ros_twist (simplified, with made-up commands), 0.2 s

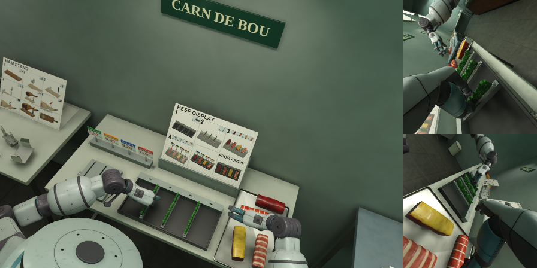R 682 -302 145, 50 3 -87, -5 100 0, 119, tips 21 -44 130, 30 159 131, 6 160 132. L 606 173 61, 50 -1 -87, -7 100 -5, 3, tips 21 -45 153, 30 -68 155, 6 -70 154. Base. Camera -109 -258 1492, 63 20 -75, 41 -90 11

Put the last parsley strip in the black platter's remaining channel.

right_twist: {linear: {x: -0.006, y: -0.010, z: -0.007}, angular: {x: -0.06, y: 0.07, z: 0.13}}
right_gripper: {position: 0.119}
right_thumb: {thumb_x: -0.001, thumb_y: 0.032, thumb_z: 0.020}
right_index: {index_x: 0.000, index_y: -0.026, index_z: 0.026}
right_middle: {middle_x: 0.001, middle_y: -0.024, middle_z: 0.022}
left_twist: {linear: {x: 0.000, y: 0.000, z: -0.006}, angular: {x: 0.00, y: 0.00, z: 0.00}}
left_gripper: {position: 0.000}
left_thumb: {thumb_x: -0.005, thumb_y: 0.073, thumb_z: 0.020}
left_index: {index_x: 0.006, index_y: -0.043, index_z: 0.016}
left_middle: {middle_x: -0.001, middle_y: -0.019, middle_z: 0.010}
cmd_vel: {linear: {x: 0.000, y: 0.000}, angular: {z: 0.00}}
